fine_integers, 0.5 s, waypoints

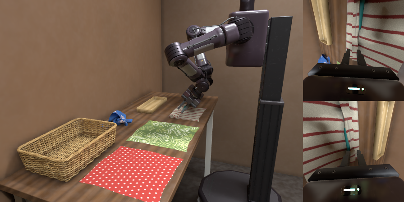R 384 -66 46, 63 -1 -78, 78 -1 63, 22. L 378 73 44, 63 -1 -78, -78 0 -63, 20. Base. Camera 28 1334 489, 38 -88 -29, -92 -39 -3
38365,-6626,4604,18330,18166,6431,2193,37783,7325,4371,-18226,18364,-6573,2047,0,0,0

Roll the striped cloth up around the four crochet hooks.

36924,-6309,6697,19338,19485,5464,6212,36956,6940,6759,-19337,19509,-5492,6208,-13,10,0
